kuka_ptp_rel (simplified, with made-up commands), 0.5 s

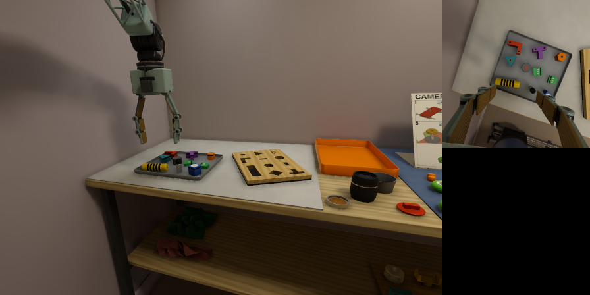R joints -16 59 60 0 61 4, 1004 271 136, 0 0 -100, 20 -98 0, 115. Torso joints 144. Base. Camera 324 -206 327, 90 32 -29, 32 -95 -4

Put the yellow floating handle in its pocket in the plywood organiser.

SET_base({forward -0.1, left 25.0, turn_left 0.08})
